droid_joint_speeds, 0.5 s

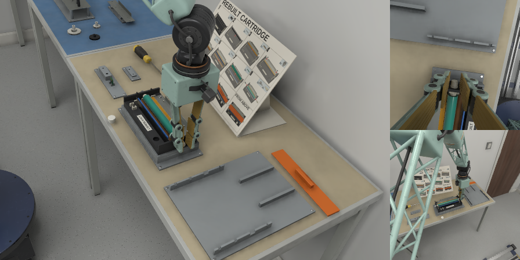R joints 42 40 96 0 44 48, 630 -549 68, 0 -1 -100, -100 -1 0, 23. Torso joints 15. Base. Camera 196 -1221 818, 43 62 -66, 86 -50 8

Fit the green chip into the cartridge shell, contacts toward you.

[0.00, -0.03, -0.02, 0.00, 0.06, -0.01, 0.87, 0.000, 0.000, 0.000, 0.000]
